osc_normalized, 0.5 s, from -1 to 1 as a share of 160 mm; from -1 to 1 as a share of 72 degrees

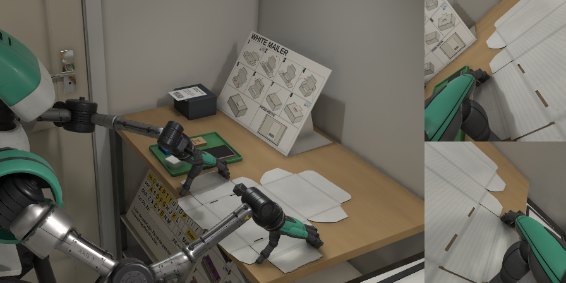R 689 -300 820, 1 -1 -100, 99 13 1, 96, tips 16 -32 111, 21 124 112, 4 127 112, -13 126 109, -29 121 89. L 622 55 820, 1 0 -100, -97 -23 -1, 96, tips 15 31 111, 21 -125 111, 4 -127 112, -13 -126 109, -29 -119 90. Base. Camera -12 -1390 1834, 36 80 -48, 92 -40 2

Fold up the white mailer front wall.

[-0.166, 0.004, -0.003, 0.001, 0.003, 0.087, -1.00, 0.000, 0.000, 0.000, 0.000, 0.000, 0.000, -0.004, -0.009, -0.002, 0.000, 0.000, 0.000, 0.000, 0.000, 0.000, -0.380, -0.057, -0.003, 0.004, -0.002, 0.081, -1.00, 0.000, 0.000, 0.000, 0.000, 0.000, 0.000, 0.002, 0.021, 0.007, 0.000, 0.000, 0.000, 0.000, 0.000, 0.000, 0.000, 0.000, 0.000]
